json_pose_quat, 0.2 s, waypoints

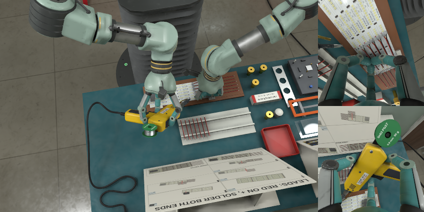R 579 -94 173, 67 -19 -72, -51 -82 -26, 63, tips 0 -42 146, 33 18 146, -34 20 146. L 455 108 11, 0 0 -100, -100 1 0, 0, tips 0 9 132, 6 -4 132, -6 -4 132. Base. Camera 859 -129 951, -38 5 -92, 18 98 -2
{"right": {"position": [0.579, -0.094, 0.173], "rotation": [0.021, -0.876, 0.303, -0.375], "gripper": 0.063, "thumb": [0.000, -0.042, 0.146], "index": [0.033, 0.018, 0.146], "middle": [-0.034, 0.020, 0.146]}, "left": {"position": [0.455, 0.108, 0.011], "rotation": [0.001, 0.705, -0.709, 0.000], "gripper": 0.000, "thumb": [0.000, 0.009, 0.132], "index": [0.006, -0.004, 0.132], "middle": [-0.006, -0.004, 0.132]}, "base": [0.000, 0.000, 0.000]}

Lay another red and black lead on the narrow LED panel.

{"right": {"position": [0.579, -0.094, 0.174], "rotation": [0.021, -0.876, 0.302, -0.375], "gripper": 0.049, "thumb": [0.001, -0.012, 0.137], "index": [0.005, -0.010, 0.129], "middle": [-0.018, 0.009, 0.140]}, "left": {"position": [0.456, 0.108, 0.008], "rotation": [0.002, 0.706, -0.708, 0.000], "thumb": [0.000, 0.008, 0.131], "index": [0.005, -0.003, 0.130], "middle": [-0.005, -0.003, 0.130]}}
